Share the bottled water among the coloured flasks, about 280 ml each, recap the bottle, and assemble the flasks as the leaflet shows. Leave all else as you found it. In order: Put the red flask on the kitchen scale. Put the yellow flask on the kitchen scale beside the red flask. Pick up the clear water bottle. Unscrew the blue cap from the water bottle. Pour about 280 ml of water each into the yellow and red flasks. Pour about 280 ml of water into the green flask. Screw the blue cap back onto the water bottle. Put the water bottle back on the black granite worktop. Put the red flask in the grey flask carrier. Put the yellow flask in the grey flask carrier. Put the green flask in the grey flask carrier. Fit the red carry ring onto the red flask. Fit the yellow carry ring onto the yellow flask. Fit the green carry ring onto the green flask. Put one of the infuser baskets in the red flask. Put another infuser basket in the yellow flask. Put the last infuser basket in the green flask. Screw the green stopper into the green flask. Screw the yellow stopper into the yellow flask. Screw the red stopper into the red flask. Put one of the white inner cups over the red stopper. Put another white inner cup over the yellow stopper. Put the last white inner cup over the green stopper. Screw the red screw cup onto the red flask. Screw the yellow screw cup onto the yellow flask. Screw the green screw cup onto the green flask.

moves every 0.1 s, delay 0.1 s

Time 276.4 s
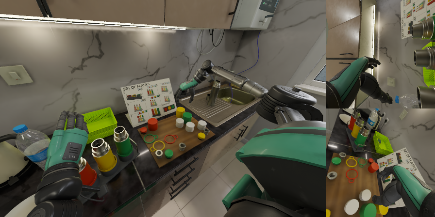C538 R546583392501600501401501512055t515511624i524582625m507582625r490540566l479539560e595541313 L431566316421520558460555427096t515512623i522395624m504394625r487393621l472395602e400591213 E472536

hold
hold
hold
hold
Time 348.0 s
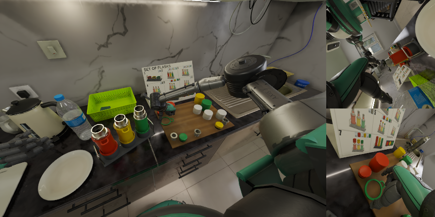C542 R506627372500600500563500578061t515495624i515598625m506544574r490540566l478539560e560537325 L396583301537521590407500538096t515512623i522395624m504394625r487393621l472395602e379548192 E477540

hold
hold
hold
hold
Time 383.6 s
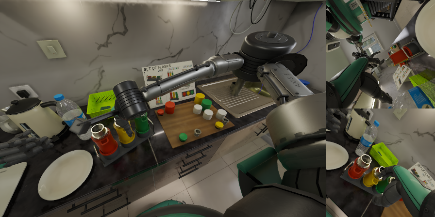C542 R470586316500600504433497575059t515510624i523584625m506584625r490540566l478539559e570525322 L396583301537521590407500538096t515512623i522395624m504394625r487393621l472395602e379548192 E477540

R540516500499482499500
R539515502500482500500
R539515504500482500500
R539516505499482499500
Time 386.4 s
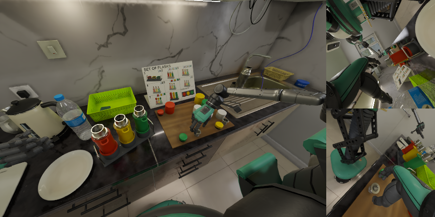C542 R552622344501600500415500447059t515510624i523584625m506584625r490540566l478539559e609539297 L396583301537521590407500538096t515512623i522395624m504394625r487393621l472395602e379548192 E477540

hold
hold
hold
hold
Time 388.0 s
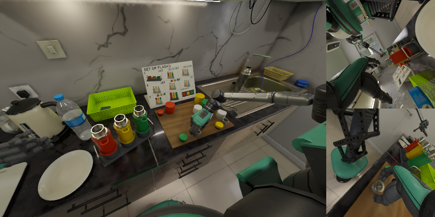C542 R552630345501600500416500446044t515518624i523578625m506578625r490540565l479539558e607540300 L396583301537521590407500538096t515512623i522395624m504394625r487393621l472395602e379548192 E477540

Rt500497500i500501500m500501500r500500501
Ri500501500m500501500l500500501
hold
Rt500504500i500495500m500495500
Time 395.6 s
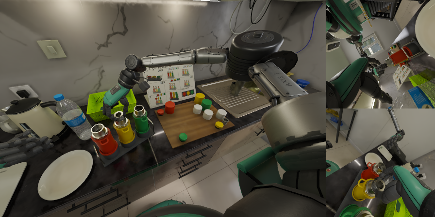C542 R455586333494600505416498446024t515528623i524568625m506567624r490543556l478542551e555523324 L396582301537521590407500538096t515512623i522395624m504394625r487393621l472395602e379548192 E477540

hold
hold
Rt500504499i500497499m500497499
R500499500t500501500i500499500m500499500
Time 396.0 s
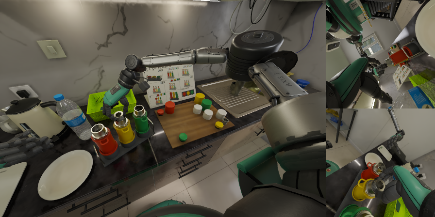C542 R455586333494600505416498446024t515528623i524568625m506567624r490543556l478542551e555523324 L396582301537521590407500538096t515512623i522395624m504394625r487393621l472395602e379548192 E477540

Rt500499500i500501500m500501500
Rt500499500i500502500m500502500
Rt500498500i500503500m500503500
Rt500498500i500503500m500503500
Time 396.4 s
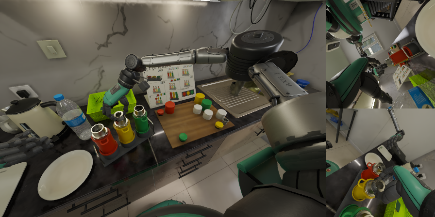C542 R455585333494600505416498446028t515526624i524570625m506569625r490543556l478542551e555523324 L396582301537521590407500538096t515512623i522395624m504394625r487393621l472395602e379548192 E477540

Rt500491500i500508500m500508500r500498502l500499501
Rt500486500i500513500m500513500r500499504l500499503
Rt500486500l500499503
R501498500m500508500r500499507l501498506
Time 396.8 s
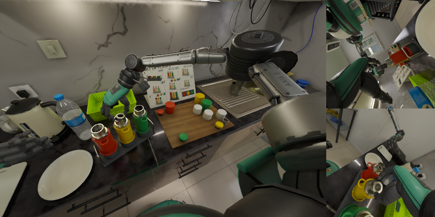C542 R455585333494600505416498446048t515516624i524580625m506579625r490541559l478541553e555523324 L396582301537521590407500538096t515512623i522395624m504394625r487393621l472395602e379548192 E477540

R503491501499501501500r500499505
R509484503498502502500t500498501r500499505
R524485510495505505500l500500502
R540491517491507507500e546512494
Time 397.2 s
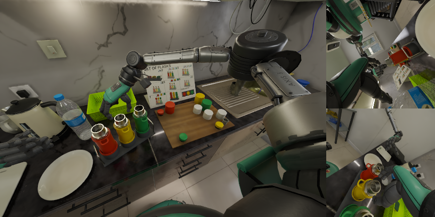C542 R457581334492600503415495448060t515509624i524584625m506584625r490540565l479539558e562523324 L396583301537521590407500538096t515512623i522395624m504394625r487393621l472395602e379548192 E477540

R551499522489509509500e552516490
R553504522490510508500e550516487
R548506519492510506500
R542507516493510504500
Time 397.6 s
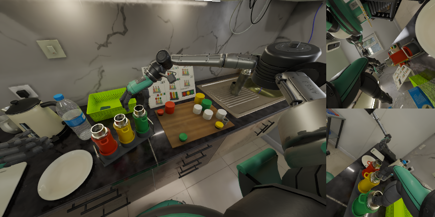C542 R477581343480598491410478462060t515509625i524584625m506584625r490540566l478539559e582530318 L396582301537521590407500538096t515512623i522395624m504394625r487393621l472395602e378548192 E477540

R542509516494510504500
R545510516495510503500e530509482
R548513516495510502500e529507480
R547513515496510502500e526507480
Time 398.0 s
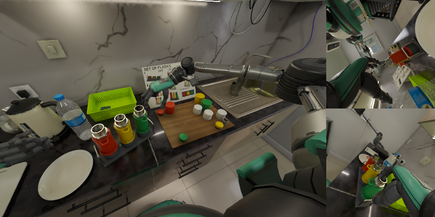C542 R496585350473595487407470478060t515509625i524584625m506584625r490540566l478539559e596535311 L396583301537521590407500538096t515512623i522395624m504394625r487393621l472395602e379548192 E477540

R545515513496509501500e522507482
R542512512497509500500
R544515511498510499500
R548516511498510498500
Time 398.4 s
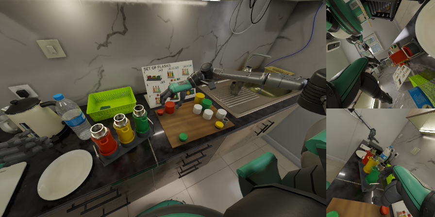C542 R515590355469594486406468493060t515509625i524584625m506584625r490540566l478539559e605537302 L396582301537521590407500538096t515512623i522395624m504394625r487393621l472395602e379548192 E477540

R547516510499509498500
R544516509499508497500
R544516508499508497500
R545517508500508496500
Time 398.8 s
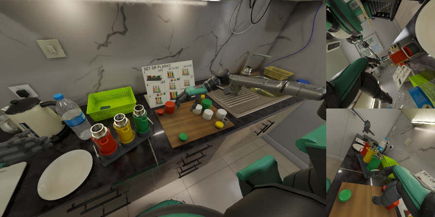C542 R535597359470595488405471507060t515509625i524584625m506584625r490540566l478539559e611539295 L396582301537521591407500538096t515512623i522395624m504394625r487393621l472395602e378548192 E477540

R548518507500508495500
R549519506500508495500
R546517506501507495500
R542516505501506494500
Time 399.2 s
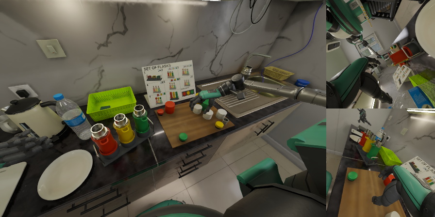C542 R556605362475597492404477518060t515509625i524584625m506584625r490540566l478539559e614539289 L396582301537521590407500538096t515512623i522395624m504394625r487393621l472395602e379548192 E477540

R543516505501506493500
R548517504501506492500
R550517504502506492500
R551518505502506491500
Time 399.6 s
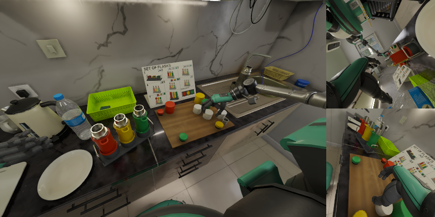C542 R576612364484599495405486526060t515509625i524584625m506584625r490540566l478539559e616540286 L396582301537521590407500538096t515512623i522395624m504394625r487393621l472395602e379548192 E477540

R550517505502505491500
R547515504502504491500
R537512503502503492500
R525508502502502494500
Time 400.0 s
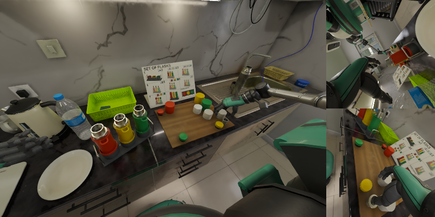C542 R597619366497600499406497533060t515509625i524584625m506584625r490540566l478539559e616540286 L396582301537521590407500538096t515512623i522395624m504394625r487393621l472395602e378548192 E477540

R512504501501501497500
hold
hold
hold
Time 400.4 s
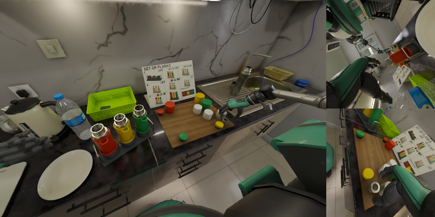C542 R602621367500600500406500534060t515509625i524584625m506584625r490540566l478539559e616540286 L396582301537521590407500538096t515512623i522395624m504394625r487393621l472395602e379548192 E477540

hold
hold
hold
hold
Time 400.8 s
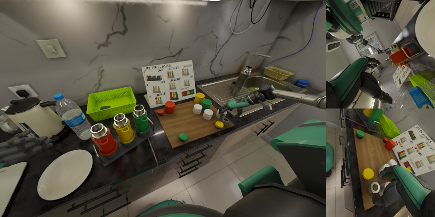C542 R602621367500600500406500534060t515509625i524584625m506584625r490540566l478539559e616540286 L396582301537521590407500538096t515512623i522395624m504394625r487393621l472395602e379548192 E477540

hold
hold
hold
hold
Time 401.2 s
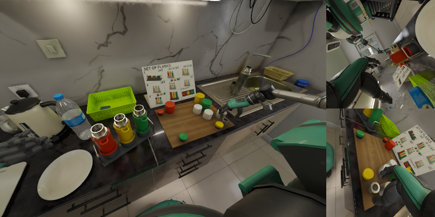C542 R602621367500600500406500534060t515509625i524584625m506584625r490540566l478539559e616540286 L396582301537521590407500538096t515512623i522395624m504394625r487393621l472395602e379548192 E477540

hold
hold
hold
hold
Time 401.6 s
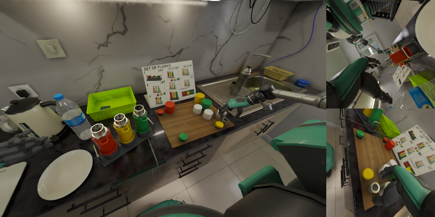C542 R602621367500600500406500534060t515509625i524584625m506584625r490540566l478539559e616540286 L396582301537521590407500538096t515512623i522395624m504394625r487393621l472395602e379548192 E477540

hold
hold
R500507500t500502500i500496501m500497501
R500515500t500504500i500494501m500495501
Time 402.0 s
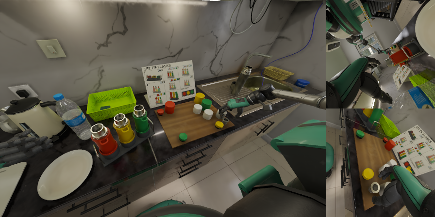C542 R602621367500600500406500534060t515509625i524584625m506584625r490540566l478539559e616540287 L396582301537521590407500538096t515512623i522395624m504394625r487393621l472395602e379548192 E477540

R499518501
R499516501t500504500i500497500m500496500
R500510500t500504500
Rt500501499i500498499m500498499
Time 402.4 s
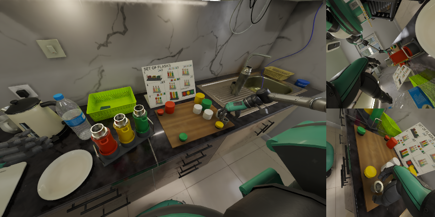C542 R602629367500600500406500534050t515513625i524578626m506579626r490540566l478539559e614542289 L396582301537521590407500538096t515512623i522395624m504394625r487393621l472395602e379548192 E477540

R500500500t500506499i499496499m500496499r500500499l501500499
Rt500501500i500499500m500499500r500500501l501500500
Ri500502500
Rr500500501l500500501
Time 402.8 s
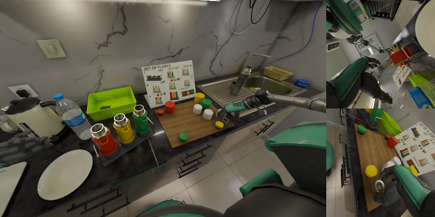C542 R602629367500600500406500534044t515517624i524576625m506576625r490540566l479539559e614542290 L396582301537521591407500538096t515512623i522395624m504394625r487393621l472395602e379548192 E477540

Rt500504500i500496500m500496500
R500500499t500510500i500489500m500490500
R500501499t500512500i500488500m500489500
R500501500t500504500i500499500m500498500r500500499
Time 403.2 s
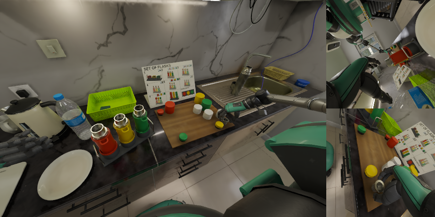C542 R602629367500600500406500534034t515522625i524570625m506571625r490540566l479539560e614542290 L396582301537521590407500538096t515512623i522395624m504394625r487393621l472395602e379548192 E477540

Rt500507499i499500500m500498499r500500498l500500498
Rt501510497i499498499m500497498r500500497l501500497
Rr500500497
Rt500506499i500495499m500495499r500500497l501501497
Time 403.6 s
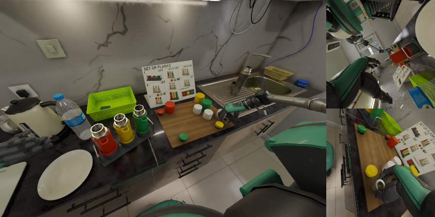C542 R602629367500600500406500534026t516528624i523569625m506568625r490540564l479539557e614542290 L396582301537521590407500538096t515512623i522395624m504394625r487393621l472395602e379548192 E477540

R499497500t500504499r500500497
R498489500r500500497l500500498
R493480499500499500500r500500497l500500498
R480472496500498500500t500506499l500500498
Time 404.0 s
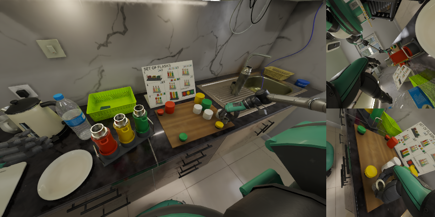C542 R601626367501600500406500534025t515527624i524568625m506567625r490540561l479540555e615541288 L396582301537521590407500538096t515512623i522395624m504394625r487393621l472395602e378548192 E477540

R467468495500496500500r500501497l500501498
R458471494500495500500
R453475493499495500500
R451478493499494500500r500501499l500501499
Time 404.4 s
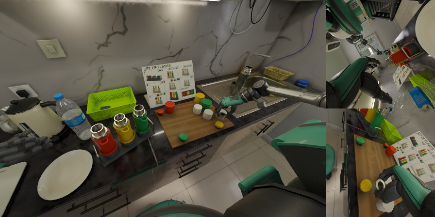C542 R586614365501600500404501528025t515527624i524568625m506567625r490541558l479541552e618539283 L396582301537521591407500538096t515512623i522395624m504394625r487393621l472395602e379548192 E477540

R450479493500494500500
R450481493500494501500
R450481493500494501500r499501499
R450481493500494500500
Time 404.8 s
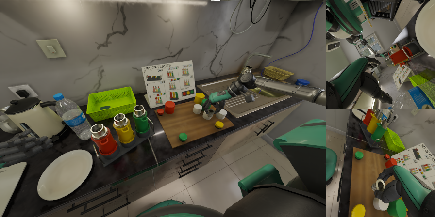C542 R565605362500600500402500520025t515527624i524568625m506567625r490542557l478541552e617538285 L396582301537521590407500538096t515512623i522395624m504394625r487393621l472395602e379548192 E477540

R451481493500494500500
R450481493499494501500
R450481493500494501500
R450481493500494500500
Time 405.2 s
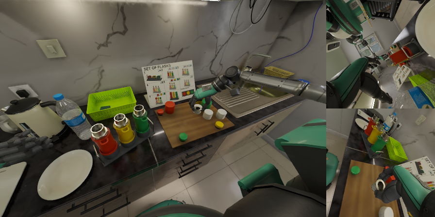C542 R543597359500600500401500511025t515527624i524568625m506567625r490542557l478541552e613538292 L396582301537521591407500538096t515512623i522395624m504394625r487393621l472395602e379548192 E477540

R450481493500495500500e484495523 Le500501500
R450481493500495501500
R451480493500494501500
R450481492500494500500
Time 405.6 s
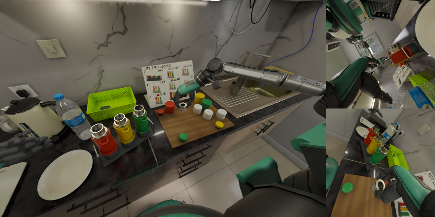C542 R522589356500600500400500503025t515527624i524568625m506567625r490542557l478541552e605537302 L396582301537521590407500538096t515512623i522395624m504394625r487393621l472395602e379548192 E477540

R450481493500494500500
R450481493500494501500
R450482493500494501500e468491524
R450482493500494500500e466489522
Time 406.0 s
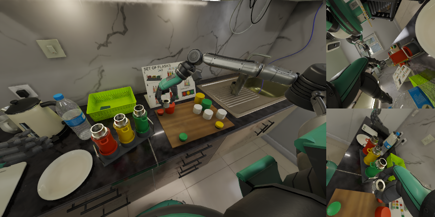C542 R500581353500600500400500494025t515527624i524568625m506567625r490542557l478541552e592534313 L396582301537521591407500538096t515512623i522395624m504394625r487393621l472395602e379548192 E477540

R450483493500494500500e463491521
R450486493501495501500e461494519
R456493493500495500500t500507498i499496499r500501500e464497515
R470500496t500508498m500496499e475498509
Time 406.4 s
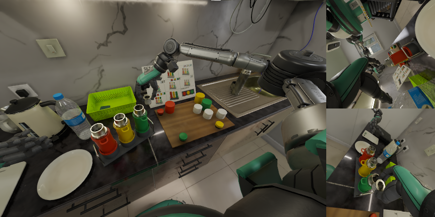C542 R479574349500600500401500485025t515527624i524568625m506567625r490542557l478541552e576530321 L396581301537521591407500538096t515512623i522395624m504394625r487393621l472395602e379547192 E477540

R485508498500498501500r500501499l500500499
R495507499t501508498i500495499
hold
hold
